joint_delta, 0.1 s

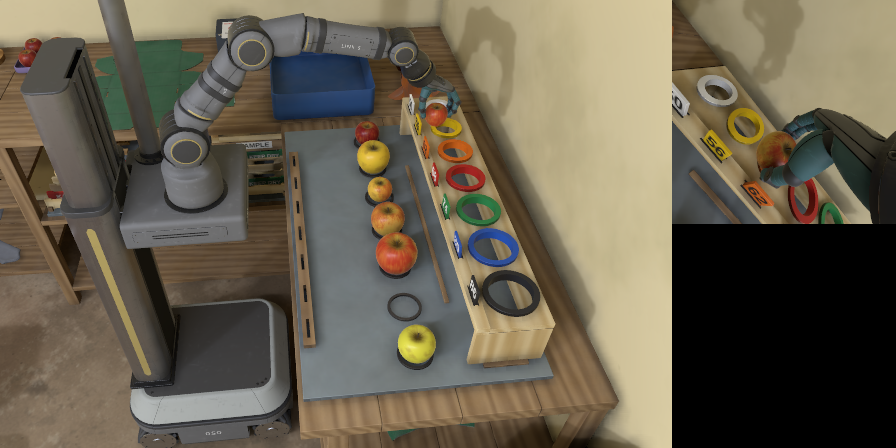R joints -8 32 -6 71 8 41 -7, 637 64 216, -1 0 -100, 99 13 -1, 48, tips 13 9 104, 18 70 105, 4 70 105. Torso joints 513. Base. Camera 279 -1105 1028, 7 71 -70, 99 -10 0

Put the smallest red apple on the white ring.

R423594485368466531590486t501514498i500492499m500494499 B500500500
